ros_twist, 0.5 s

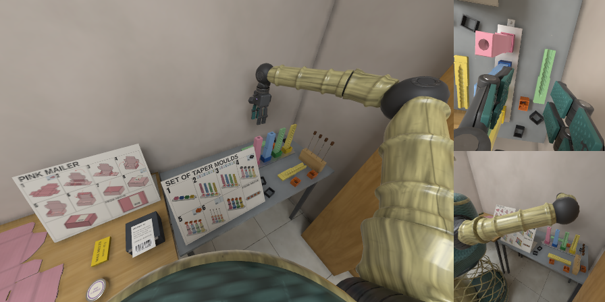R 850 -297 289, 0 -1 -100, 98 21 0, 51. Base. Camera 133 -13 721, 73 -11 -67, -15 -99 0

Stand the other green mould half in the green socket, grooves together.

twist: {linear: {x: 0.045, y: 0.051, z: -0.074}, angular: {x: 0.00, y: -0.01, z: -1.43}}
gripper: {position: 0.051}
cmd_vel: {linear: {x: 0.000, y: 0.000}, angular: {z: 0.000}}
